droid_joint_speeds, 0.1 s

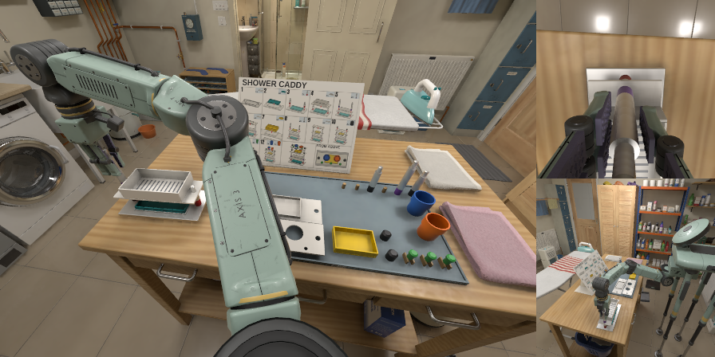R joints -17 112 -89 63 110 -100 -9, 609 479 145, 0 0 -100, 100 4 0, 24. Torso joints 607. Base. Head 8 42. Camera 239 12 493, 73 10 -68, 14 -99 0

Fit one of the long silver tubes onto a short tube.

[0.00, -0.01, 0.00, -0.01, -0.01, 0.00, -0.01, 0.76, 0.000, 0.000, 0.000, 0.00, 0.00, 0.00]
